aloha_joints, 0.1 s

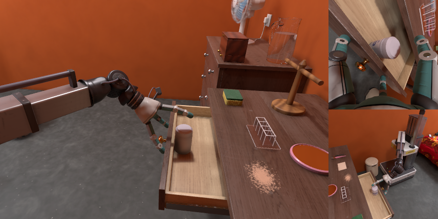R joints -53 126 126 -44 -62 124, 657 554 -23, 77 0 -63, 32 -87 38, 142, tips 0 -85 145, 71 41 147, -74 41 145. Torso joints 413. Camera 678 -45 388, -8 87 -48, 99 10 2
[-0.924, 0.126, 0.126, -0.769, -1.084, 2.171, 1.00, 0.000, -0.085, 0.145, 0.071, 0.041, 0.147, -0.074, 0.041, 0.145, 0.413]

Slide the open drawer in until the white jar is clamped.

[-0.895, 0.135, 0.135, -0.777, -1.064, 2.158, 0.96, 0.000, -0.079, 0.148, 0.071, 0.041, 0.147, -0.068, 0.041, 0.148, 0.413]
